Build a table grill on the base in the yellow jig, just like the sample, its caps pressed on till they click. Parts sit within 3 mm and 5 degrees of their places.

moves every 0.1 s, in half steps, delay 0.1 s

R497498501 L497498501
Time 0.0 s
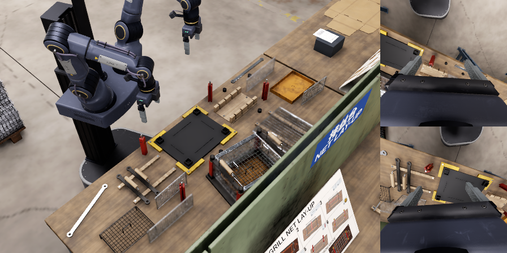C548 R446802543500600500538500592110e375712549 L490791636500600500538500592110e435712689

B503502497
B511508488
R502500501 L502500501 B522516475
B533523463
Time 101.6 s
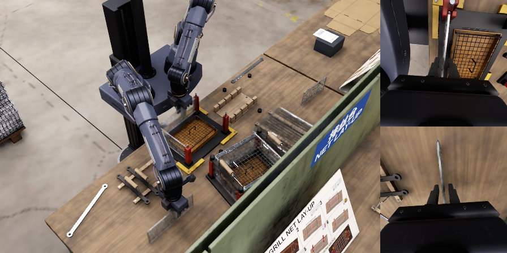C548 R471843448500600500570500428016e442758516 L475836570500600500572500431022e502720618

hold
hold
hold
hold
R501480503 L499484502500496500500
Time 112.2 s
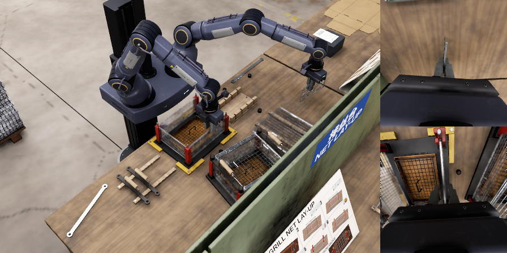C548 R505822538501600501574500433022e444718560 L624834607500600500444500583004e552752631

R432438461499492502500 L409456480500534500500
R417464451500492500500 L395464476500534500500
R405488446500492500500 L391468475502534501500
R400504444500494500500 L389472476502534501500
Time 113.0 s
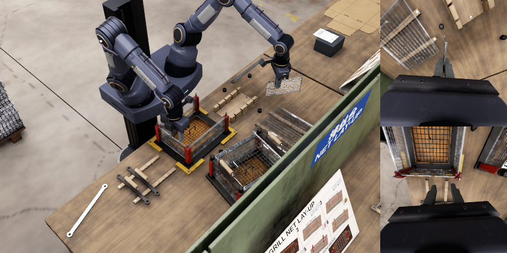C548 R467817516500600501580500441036e418713556 L580820597501600500491500600004e526722638

R400516444500494500500 L389472476499534502500
R402514444500494500500 L393472477499534502500
R404514445499494502500 L393474477500534500500
R402516444497494501500 L391474475500534500500
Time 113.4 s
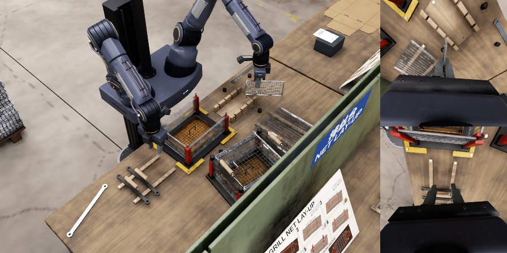C548 R446820503500600501583500444036e411714554 L557815591501600500516500599004e516715644

R402516444498494499500 L390472474500532500500
R404514445500496500500 L393472477502532501500
R402516444500494500500 L391472477502534501500
R405516446500494500500 L395474476499534502500
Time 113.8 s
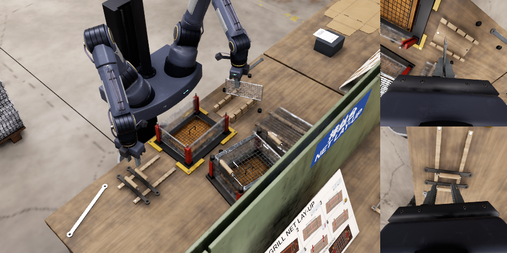C548 R425824491501600501585500448036e408716549 L533809586501600500540499592004e508711649

R404514445499494502500 L393474477499532502500e470492505
R401514446497494501500 L393474477499532502500
R401516446498494499500 L399478478500532500500
R404518445500494500500 L421488483500528500500
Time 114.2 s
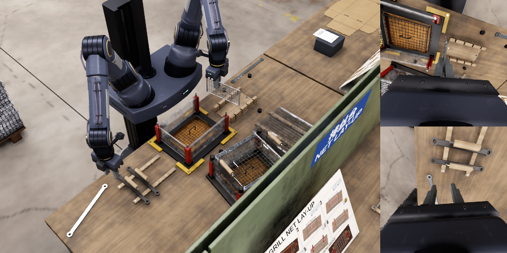C548 R404828478501600501588500452036e406722541 L511804580501600500561499579004e503710650

R411522448499494502500 L446500489500520500500
R424538458497494501500 L472506495499512502500
R443552470498494499500 L489508500499506502500
R468552483 L498506504
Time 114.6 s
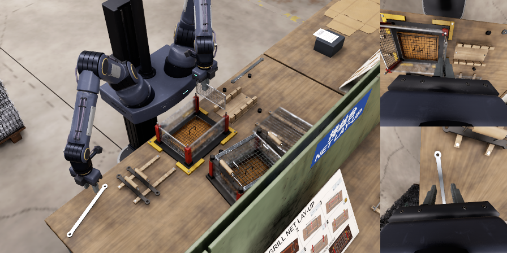C548 R388836469501600501590500456036e403731530 L503805578500600500569500572004e501710647

R487542495
R497520501
R499504502
R501498503
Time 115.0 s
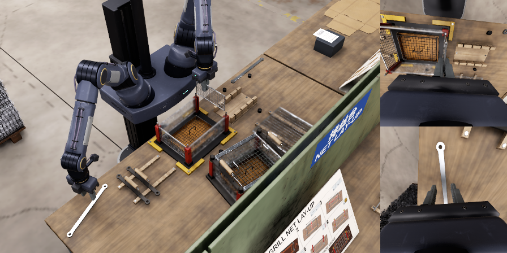C548 R386842468501600500590500456036e402735527 L503806578500600500569500572004e501710647

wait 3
R500496504
R502496505 L502500505
hold
hold
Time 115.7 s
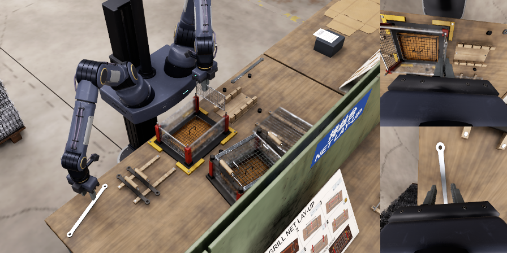C548 R386842468501600500590500456036e402734527 L503806579500600500569500572004e501710648

hold
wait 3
L501502503
L502506501
L502514501
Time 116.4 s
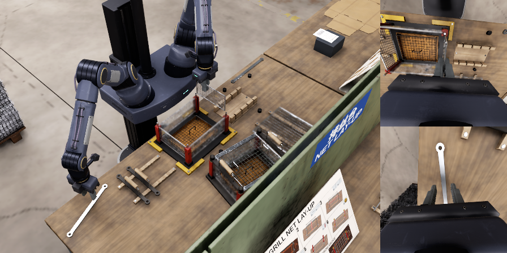C548 R386842468501600500590500456036e402734527 L503807578500600500569500572004e502710647

L499522502
L499526502
L501526503
L501524503
